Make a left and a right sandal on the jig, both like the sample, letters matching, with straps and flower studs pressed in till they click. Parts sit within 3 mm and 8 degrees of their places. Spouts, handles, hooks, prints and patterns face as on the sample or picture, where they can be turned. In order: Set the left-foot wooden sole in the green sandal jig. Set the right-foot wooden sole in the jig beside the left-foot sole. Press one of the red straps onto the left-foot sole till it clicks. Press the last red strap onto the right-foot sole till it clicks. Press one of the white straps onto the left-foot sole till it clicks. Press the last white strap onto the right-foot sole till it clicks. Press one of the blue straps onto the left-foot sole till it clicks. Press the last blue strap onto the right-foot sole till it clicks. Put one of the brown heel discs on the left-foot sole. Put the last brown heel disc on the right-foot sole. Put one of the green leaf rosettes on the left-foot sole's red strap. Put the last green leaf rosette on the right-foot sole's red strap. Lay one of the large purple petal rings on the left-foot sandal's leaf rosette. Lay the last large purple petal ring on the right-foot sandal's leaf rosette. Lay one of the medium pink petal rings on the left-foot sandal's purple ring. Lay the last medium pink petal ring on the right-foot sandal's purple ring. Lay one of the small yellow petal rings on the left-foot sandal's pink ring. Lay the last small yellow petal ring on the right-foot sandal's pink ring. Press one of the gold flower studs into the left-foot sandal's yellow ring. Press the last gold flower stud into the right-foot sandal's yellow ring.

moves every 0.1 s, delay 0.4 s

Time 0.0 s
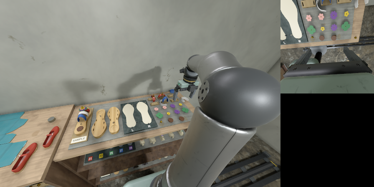C537 R568599364500600500597500524110e540527279

hold
R498497500500499500500
R494492500500496500500
R483491500500490500500
R470496500500482500488
R459502500500474500500
R452507501500470500488
R449511501500469500500
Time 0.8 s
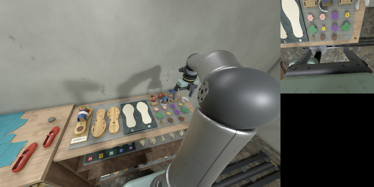C537 R566597364500600500596500528110e539526279

R448512500500468500488
R449511500500468500500
R449512501500469500500
R449513501500469501500
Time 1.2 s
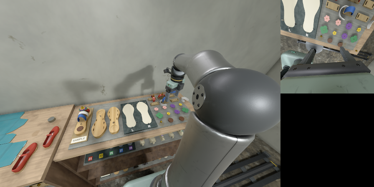C537 R548599364500600500577500563087e535526276

R449512500500469501500
R449511500500469500500
R449512501500468500500
R449512501500468500500
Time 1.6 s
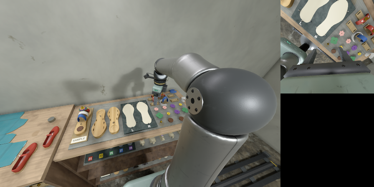C537 R525604364501600500539500592075e532525276

R450512501500469501500
R449512500500469501500
R449512500500469500500e499509529
R449512501500469500500
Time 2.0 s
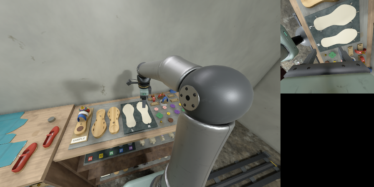C537 R502610364501600500491500600075e531526281

R450512501500469501500
R449512500500468501500
R449512500500468500500
R449512501500469500500
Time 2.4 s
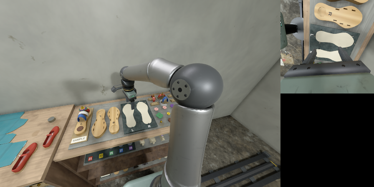C537 R480615364501600500445500584075e530529292

R448512501500469501500
R450513500500469501500
R450514500501469501500
R454518500501472500500
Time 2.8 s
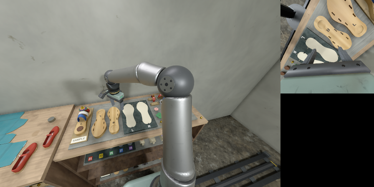C537 R457620365501600500412501548075e525536307

R460523501500476500500
R470526501500481501500
R481528500500488501500
R490525500500494500500
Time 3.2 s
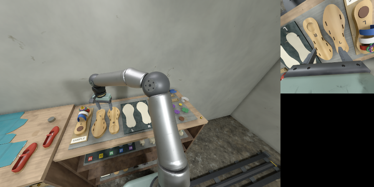C537 R435626365500600500400500503075e514546320

R495521500500497500500
R499514500
hold
hold
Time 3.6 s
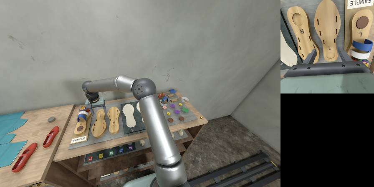C537 R424638365500600499402500478075e504557328

R500499500
hold
hold
R500501500
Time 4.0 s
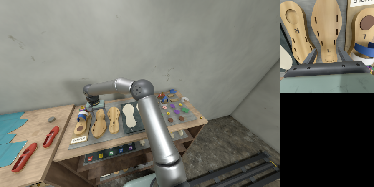C537 R423643365500600500403500476075e502559330

R499506501
R497512501501500500500
R497517501
R498520500
R499517500
R499511500
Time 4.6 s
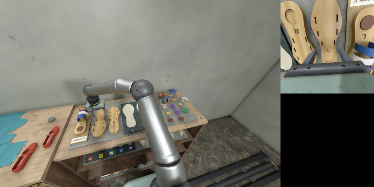C537 R423643365500600500403500477075e502560330

R500505500
hold
R500500500
R500500500500500500472
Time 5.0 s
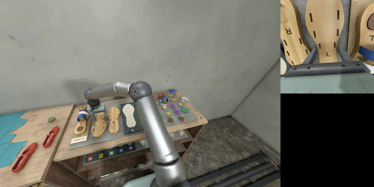C537 R422651365500600500403500477075e501563332

hold
hold
hold
hold
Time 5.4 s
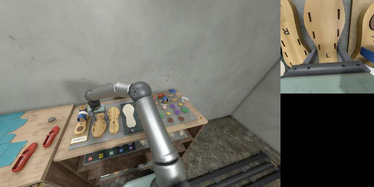C537 R422652365500600500403500477075e500563332

hold
R500493500
R500484500500501500500
R502475500500504500500
R505472500500508500500
R512477500500517500500
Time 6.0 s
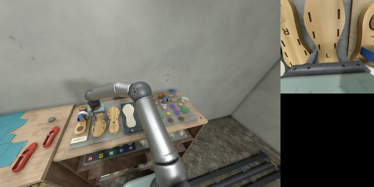C537 R422652365500600500403500477061e500563332

R518485501500527500500
R522493501499534500500
R523497501499536500500
R523499501500536500500
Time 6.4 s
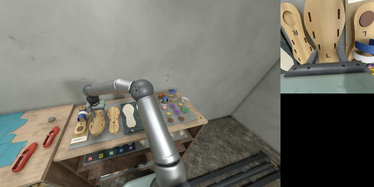C537 R423642365500600501401500486061e502559329

R524499501500536499500e511487489
R524499501500536500500
R523500501499535500500
R523500500499536500500
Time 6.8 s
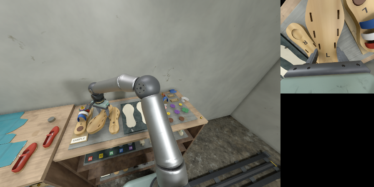C537 R433639366500600500407500537060e507552324

R523500501500536500500
R523499501500536500500
R523499501500536500500
R523500501500536499500
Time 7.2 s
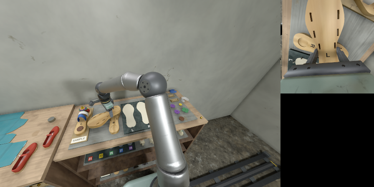C537 R443639366500600500440500580060e511546319

R523499501500536500500
R523499501500536500500
R524499501499536500500
R522500501500535500500
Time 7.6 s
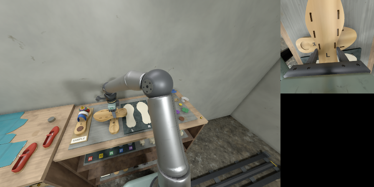C537 R454639367500600500492500600060e513541313

R523500501500535500500
R523500500500536500500
R523501501500536500500
R521504501500534500500
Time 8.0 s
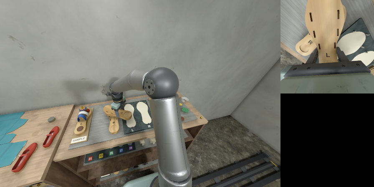C537 R464639367500600500546500589060e515538307

R520507501500531500500
R514511500500522500500
R508512500500513500500
R503508500
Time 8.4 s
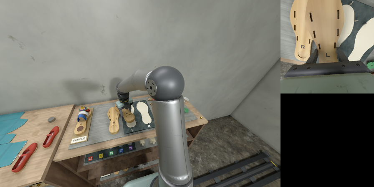C537 R474640368500600500585500552060e517535303

R501502500501501500500
R500500500
hold
hold
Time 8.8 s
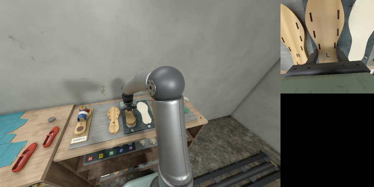C537 R479644368500600499597500525060e517535303

R500502500
R500505499500499500500
R499507499
R499507500
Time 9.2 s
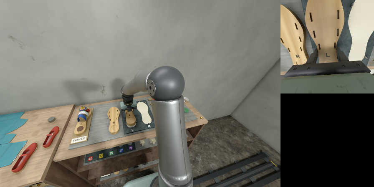C537 R479645368500600500597500525060e517535303

R500508500
R500508499
R500506499
hold
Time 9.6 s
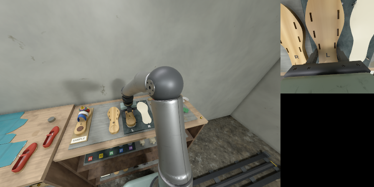C537 R479647367500600500597500526060e516535304

hold
R500498499
R500493499
R500489500
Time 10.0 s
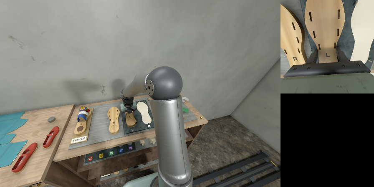C537 R479649368500600502597500526060e516536304

R500489500
R500493500
hold
hold
hold
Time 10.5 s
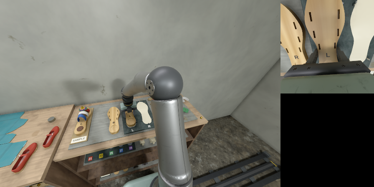C537 R479646367500600500597500526060e516535304

hold
R500502500
R501505501499500499500
R501507501
R500507500
R500507499
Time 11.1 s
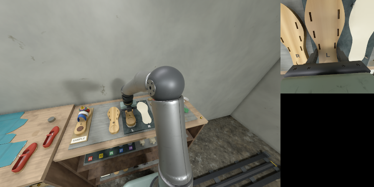C537 R479645367500600500597500526060e517535303

R500507500
hold
hold
hold
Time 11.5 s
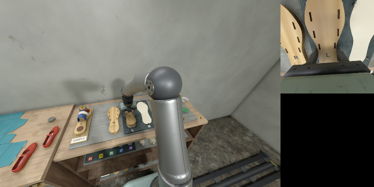C537 R479647367501600499597499526060e516536305

R500497499
R500493499
R500490500
R500489500
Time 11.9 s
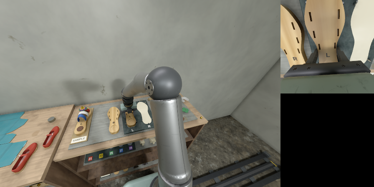C537 R479649368500600501597500526060e516536305

R500493500
hold
hold
hold
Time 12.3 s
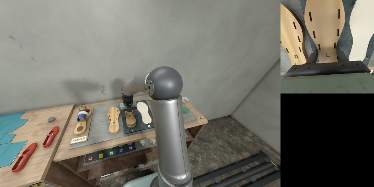C537 R479646367501600499597499526060e516536304

hold
R500502500
R500505500
R500507500
R500507500
R500507500
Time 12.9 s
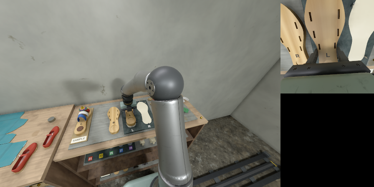C537 R479645367501600499597499526060e516535303

R500506500
R500504500
hold
hold
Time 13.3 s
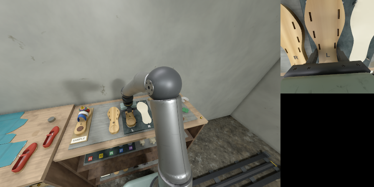C537 R479648367501600499597499526060e516536305

R501497499
R501492499
R500489500499500500500
R499489500
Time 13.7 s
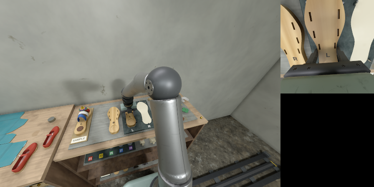C537 R479649368500600501597500526060e516536305

R500494500
R500498500
hold
hold
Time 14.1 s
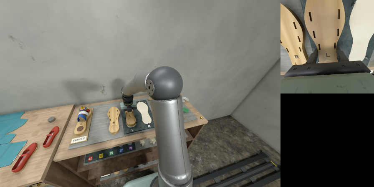C537 R479645367501600499597500526060e516536304

hold
R500503500501500501500
R500507501502500501500
R500510501
R500510500
R500506499501500500500
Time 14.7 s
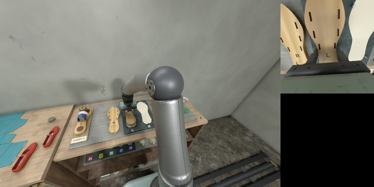C537 R479644367501600499597500526060e516535303

hold
R500500500
hold
hold
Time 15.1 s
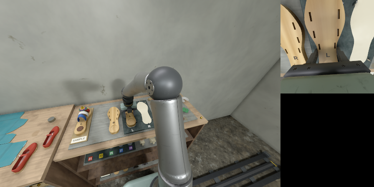C537 R479648368500600500597500526060e516536305

hold
R500500500500500500516
hold
hold
hold
